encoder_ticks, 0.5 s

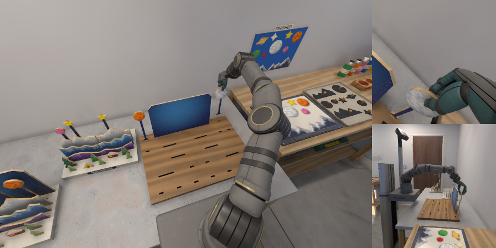R joints 52 62 56 48 -39 54 -16, 623 -256 232, -5 0 -100, 100 -1 -5, 2, tips 13 33 104, 18 46 105, 3 47 105. Torso joints 591. Base. Head -18 49. Camera 14 133 760, 62 -20 -75, -31 -95 0
2635,2755,2689,2591,1609,2666,1869,2,13,33,104,18,46,105,3,47,105,591,0,0,2048,1843,2605

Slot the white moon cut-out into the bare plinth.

2571,2669,2677,2714,1553,2588,2069,0,14,43,100,18,39,102,3,43,103,591,0,0,2048,1843,2605
